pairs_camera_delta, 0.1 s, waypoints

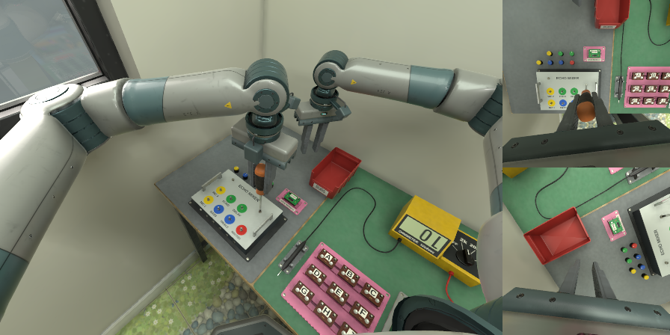R 190 -63 725, 0 65 76, -98 15 -13, 30. L 24 42 553, 0 65 76, 82 43 -38, 29. Base. Head -12 49. Camera 630, 0 -66 -75

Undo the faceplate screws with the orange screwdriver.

R: position x=+1 y=+0 z=+0 rotation rx=+0.0 ry=+0.2 rz=+0.1 | L: position x=+1 y=+3 z=+3 rotation rx=-0.1 ry=-24.3 rz=-28.6 grip=-29 | base forward=+0 left=+0 turn_left=+0.0 | head pan=+0.1 tilt=+0.0
